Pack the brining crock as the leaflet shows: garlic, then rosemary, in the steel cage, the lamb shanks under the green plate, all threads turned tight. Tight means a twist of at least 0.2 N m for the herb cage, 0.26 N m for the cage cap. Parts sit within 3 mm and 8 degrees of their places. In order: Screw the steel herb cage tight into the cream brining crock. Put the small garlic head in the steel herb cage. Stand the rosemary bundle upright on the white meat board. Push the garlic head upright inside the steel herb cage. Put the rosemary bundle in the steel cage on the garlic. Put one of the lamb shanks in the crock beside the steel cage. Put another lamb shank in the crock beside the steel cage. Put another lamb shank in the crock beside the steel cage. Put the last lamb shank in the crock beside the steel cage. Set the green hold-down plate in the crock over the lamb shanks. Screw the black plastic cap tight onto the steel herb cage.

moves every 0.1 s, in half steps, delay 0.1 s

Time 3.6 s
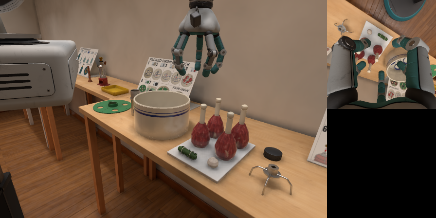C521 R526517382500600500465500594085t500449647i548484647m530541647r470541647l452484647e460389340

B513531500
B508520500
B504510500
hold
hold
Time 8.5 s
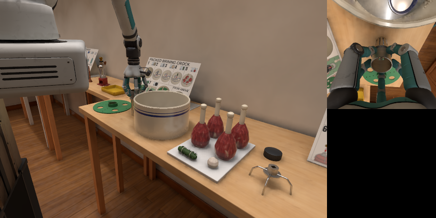C521 R467568488500600500400500503045t500469647i529491647m518524647r483524646l471491647e453431419

Rt500513495i483505492m490487493r509487493l516505493
hold
Rm491488494
Rl514504494
R498496496
R498482496
R498460498500496500500
R500430498502490500500
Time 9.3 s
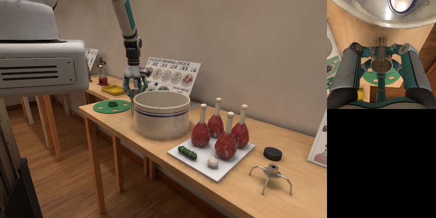C521 R467567488500600499400500503041t500471646i528492645m516523645r483523645l473492645e453430418

R502406496502482500500
R504396492500478500500
R506392492500476500500
R509394488498476500500
R515396481498476500500i485503493m493487494r509489494l515504493
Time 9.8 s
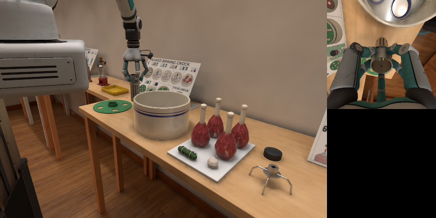C521 R468544487500600501401500487041t500471646i528492645m516523645r483523645l473492645e451416409

R527408469500478500500
R538422456500478500500
R554454442500478500500
R563484431498478500500
R569506427498476500500
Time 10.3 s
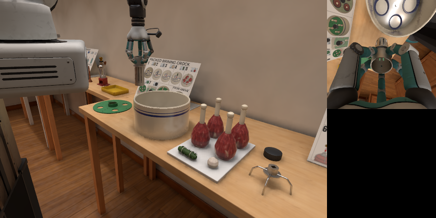C521 R477524478500600501406501466041t500471646i528491645m517523645r484523645l473492645e453404395

R569516429500476500500
R567528429500476500500
R561542431500478498500
R554560442500478498500
R542574452500476500500
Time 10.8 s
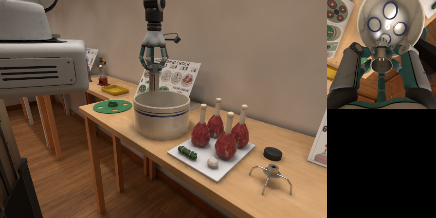C521 R495530459500600500415500447041t500471646i528491645m517523645r484523645l473492645e460402389

R529582467500476500500
R515580479500480498500
R506562490500486498500
R500540494
R500516496t500512495r507489495l515503494
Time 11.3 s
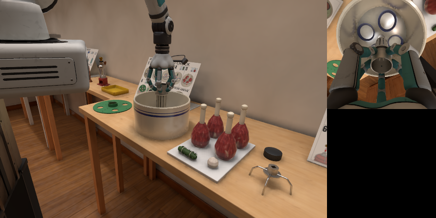C521 R502550452500600500426500432041t500471646i528491645m517523645r484523645l473492645e469410396

hold
hold
hold
R498508498
R498520498502498500500
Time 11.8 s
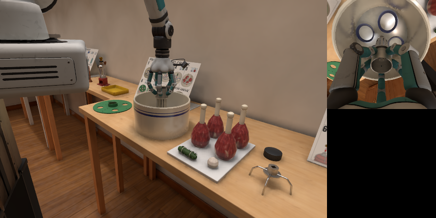C521 R503554452500600500427500431041t500471646i528491645m517523645r483523645l473491646e470411397

R498526498
R500524498502500500500
R500520498
R500514496
R498510496r508489494l515502493
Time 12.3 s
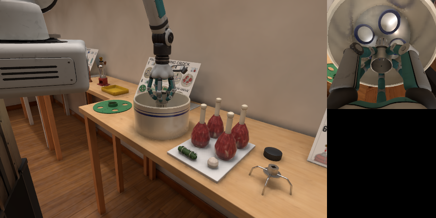C521 R503561452500600501428501431041t500471646i528491645m517523645r483523645l473491646e472415400

R498508498
R498504498
hold
R498502498
hold
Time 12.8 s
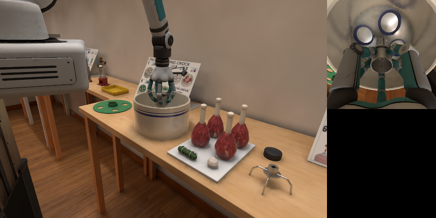C521 R503563452500600501428501431041t500471646i528491645m517523645r484523645l474491645e472417401

R498502496500502500500
R498502496500516500500i484503493r507489495l514503493
R498502498498534500500
R498502498498566502500
R498502496500594502500
R498502496500608500500
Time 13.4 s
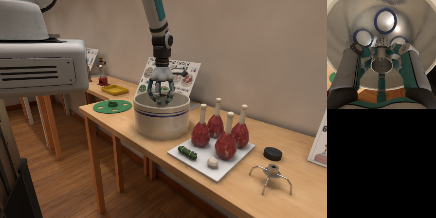C521 R503563452501600500417501445041t500471646i528491645m518523645r484523645l474492645e472417401

R498502496500610500500
R498502496500610500500
R498502496500610500500
R498502496500608502500
R496502496500606502500
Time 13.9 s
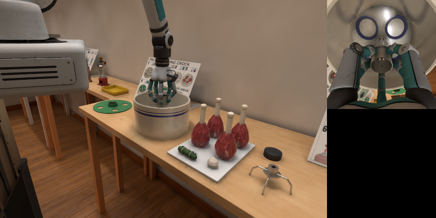C521 R503563452501600500408501538041t500471646i528491645m518523645r484523645l473492645e472417401

R496502496500606500500t500512494m491489494l515501493
R496502496500608500500
R496502496502610500500
R498502496500610500500
R496502496500610500500
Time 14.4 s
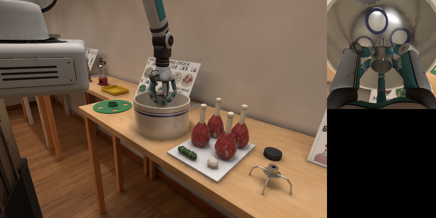C521 R503563452500600500481500598041t500471646i528491645m517523645r483522645l473491645e472417401

R496502496500610500500
R496502496502608500500
R496502496502606500500
R496502496500608502500
R496502496500610502500t500513494i485503494m493488494l515503493
